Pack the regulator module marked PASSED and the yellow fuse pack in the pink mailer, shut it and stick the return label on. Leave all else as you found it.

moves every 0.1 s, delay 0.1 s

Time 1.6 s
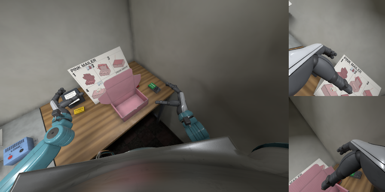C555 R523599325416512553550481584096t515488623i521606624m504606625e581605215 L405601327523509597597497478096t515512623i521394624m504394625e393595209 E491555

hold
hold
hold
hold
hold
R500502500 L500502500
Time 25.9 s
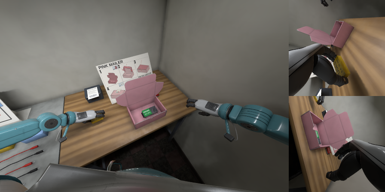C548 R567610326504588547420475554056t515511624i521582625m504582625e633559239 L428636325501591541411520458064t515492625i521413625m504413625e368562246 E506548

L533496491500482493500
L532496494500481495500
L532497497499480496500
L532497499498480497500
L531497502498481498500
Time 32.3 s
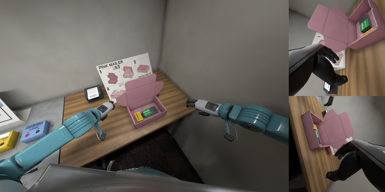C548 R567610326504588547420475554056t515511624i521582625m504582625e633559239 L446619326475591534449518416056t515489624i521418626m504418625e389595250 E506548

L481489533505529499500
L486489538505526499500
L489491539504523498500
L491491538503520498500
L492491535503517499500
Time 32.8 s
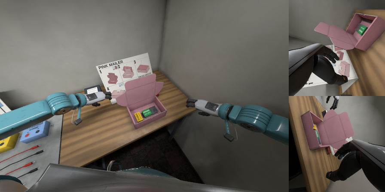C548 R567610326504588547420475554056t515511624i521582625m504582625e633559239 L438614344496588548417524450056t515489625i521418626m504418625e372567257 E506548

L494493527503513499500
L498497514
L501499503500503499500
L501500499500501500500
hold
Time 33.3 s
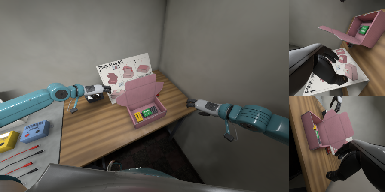C548 R567610326504588547420475554056t515511624i521582625m504582625e633559239 L437612353505586550410526464056t515489625i521418626m504418625e373564264 E506548

hold
B500500503
B500500512
B501500527
B501500543
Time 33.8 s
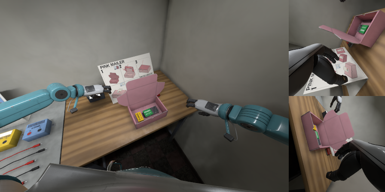C548 R567610326504588547420475554056t515511624i521582625m504582625e633559238 L437611353504586551410526464056t515489625i521418626m504418625e373564265 E506548

B501501556
B502501564
B502501569
B501500569
B501500565
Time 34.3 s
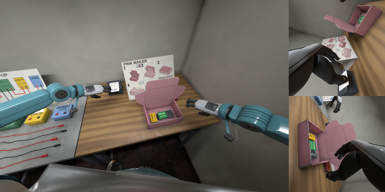C548 R567610326504588547420475554056t515511624i521582625m504582625e633559235 L437612353505586551410526464056t515489625i521418626m504418625e374563267 E506548

B501500557
B501500546
B501500532
B501500515
hold
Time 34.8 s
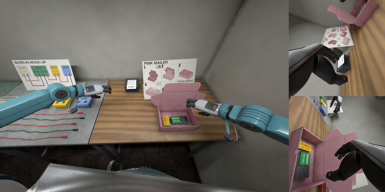C548 R567610326504588547420475554056t515511624i521582625m504582625e633559238 L437612353505586551410526464056t515489625i521418626m504418625e373564265 E506548

hold
R504499502501494498500 L513498498502505501500 B500500501
R508498505503487497500 L526497496503510503500
R512497508504484496500 L534496494503513504500
R513497509504484496500 L536496494504514504500
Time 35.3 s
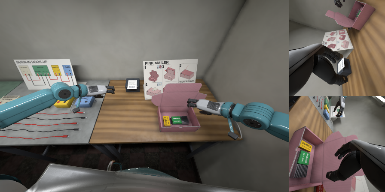C548 R569610327501587550413476543056t515511624i521582625m504582625e634557239 L444611352507585552407524473056t515489625i521418626m504418625e374565266 E506548

R514496509504482495500 L538495494505515504500
R515495509505479495500 L542495493505516505500
R515494510506477495500 L546494493505518505500
R516494511507476495500 L549493493505519505500
R516494512507475494500 L550494492505520505500
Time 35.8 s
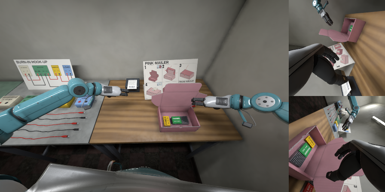C548 R577607332490582556402482508056t515511624i521582625m504582625e633555242 L466608349516581556402517504056t515489625i521418626m504418625e382573275 E506548

R517494512506475494500 L550494492505520505500
R517494512506475494500 L550494492505519505500
R517495512506476494500 L550493492506519506500
R517495513507476494500 L550493493506520506500
R517495512506476493500 L550493493506520505500
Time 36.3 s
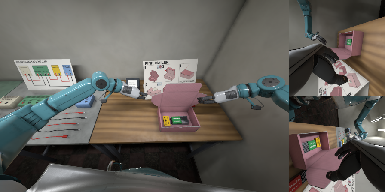C548 R585604339472578557407494463056t515511624i521582625m504582625e629560253 L493604345528578556408504539056t515489625i521418626m504418625e398578290 E506548

R516495511505477493500 L547494493505518505500
R513496509504482495500 L538495494504515504500
R509497506503487497500 L528496496503511503500
R505498503 L515498497
R501499501501498499500
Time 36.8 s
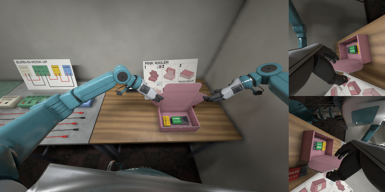C548 R591602343460576552425505435056t515511624i521582625m504582625e622561267 L514602342537576553422494563056t515489625i521418626m504418625e416577302 E506548

L499500500500500500500
hold
hold
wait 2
R501501500
hold
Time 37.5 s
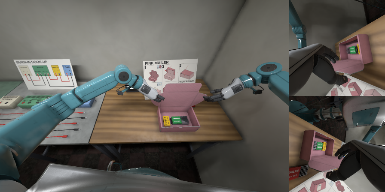C548 R591602343460576552425505434056t515511624i521582625m504582625e621560268 L514602342537576553422494563056t515489625i521418626m504418625e418576302 E506548

hold
hold
R495510508 L506510507
R490520515 L511520514
R488526519 L514526518
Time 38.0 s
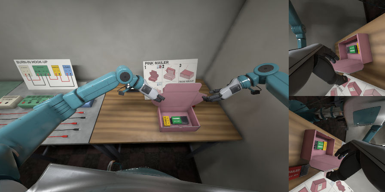C548 R590604346460576552425505434056t515511624i521582625m504582625e620561269 L515604344537576553422494563056t515489625i521418626m504418625e419577303 E506548

R489524517t500503500i500497500m500498500 L513524517t500497500i500502500m500502500
R492514510501501499500t500504500m500499500 L508515510501498500500t500496500m500501500
R496505503501503499500t500502500i500498500m500498500 L503505503502497499500t500498500m500502500
R500500499501505500500t500502500i500499500 L501500499502496499500m500501500
R500500498500506500500t500506500i500496500m500497500 L501499498500494500500t500495500i500504500m500502500
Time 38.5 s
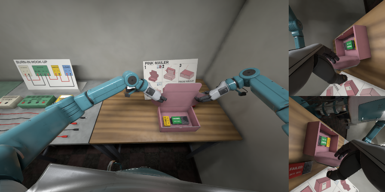C548 R586613351462576553423506436051t515514624i521580625m504581625e614565275 L520612350536575555421494561052t515486625i521420626m504419625e426580303 E506548

R499499497498510499500t500503500m500496500 L501499497498489501500t500499500i500502500m500502500
R499499495496515499500t500504500m500498500 L501499495496484501500t500499500m500501500
R499498494495518500500t500508498i500494499m500496499 L501499494494482501500t500495499i500504499m500503499
R499499494494519501500t501514498i500491499m500495499 L502499494494482500500t500494499
R498499494494518501500t501514498e513494482 L502499495494482499500t500493499i500505499m500504499
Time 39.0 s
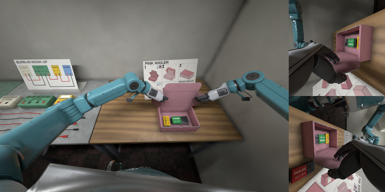C548 R586612349476579556410504456040t515521624i521573625m504577625e620566267 L520612348521579557408496540045t515483624i521424625m504421625e425581302 E506548

R497498495494518501500t501513498i500492499m500493499 L503499495494482498500t501493499i500504500m500505500e505505497
R496498495494518502500i500494499m500493499 L503498495494481498500t501492499i500504500
R496499495494518503500t501503500i500498500m500495500 L503498495494481498500t501492499i500504500m499506500
R497499495494518503500t501499501 L504499495494482497500t501491499i500505499m499506499
R497499495494518504500t500499501m500497500 L504499496494482496500t501491499i500505499m500506499
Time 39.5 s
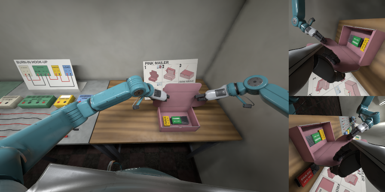C548 R585612346491585552401498487022t515531623i521564624m504572625e625563259 L520612345506585553400502508032t515475623i521430625m504425625e428585300 E506548

R497499496494517505500t500501500i500499500m500499500 L504498496493482494500t501491498i500506499m500506499
R496498496494517506500t500503499m500500499 L504498496494483494500t501491498i500505499m500506499
R496498496494517506500 L505498496495483493500t501491498i500505499m500508498
R495498496494517507500t501504499i500499500 L505498496495483493500t501493499
R495498496495517508500m500499500 L505498496495483492500m500507499
